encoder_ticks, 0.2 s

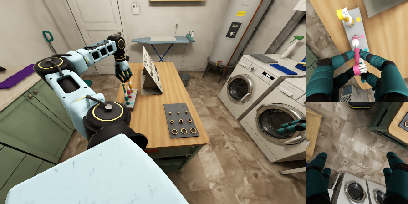R joints 108 12 -96 57 -74 97 135, 565 -70 287, 0 0 -100, 0 100 0, 112, tips 19 -66 131, 19 66 131, -19 66 131, -19 -66 131. L joints 74 116 -73 85 97 -93 100, 236 669 210, 0 0 -100, 64 -77 1, 6, tips 19 11 129, 19 -11 130, -19 -5 128, -19 6 128. Torso joints 752. Base. Head 59 45. Camera 94 72 594, 36 60 -71, 86 -52 0
3274,2185,953,2695,1205,3157,3584,112,19,-66,131,19,66,131,-19,66,131,-19,-66,131,2893,3362,1213,3018,3149,994,3190,6,19,11,129,19,-11,130,-19,-5,128,-19,6,128,752,0,0,2048,2717,2565

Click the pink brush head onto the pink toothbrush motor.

3274,2185,953,2696,1205,3157,3584,112,19,-66,131,19,66,131,-19,66,131,-19,-66,131,2890,3369,1185,3020,3150,1024,3181,0,19,-2,124,19,9,119,-19,9,119,-19,-9,119,752,0,0,2048,2717,2565
